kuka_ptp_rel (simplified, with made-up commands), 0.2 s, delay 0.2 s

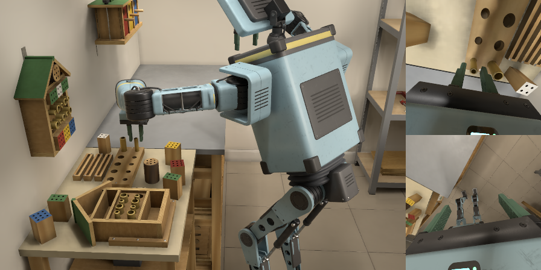R joints 131 37 -66 109 -65 116 -99, 399 -166 1175, 0 0 -100, 0 -100 0, 110. L joints 114 63 -100 97 -93 79 -13, 500 393 869, 0 1 -100, 73 68 0, 33. Torso joints 419. Base. Camera -837 1251 1665, 66 -61 -45, -68 -73 -1

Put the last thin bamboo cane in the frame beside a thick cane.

L: GRIP(0.0)
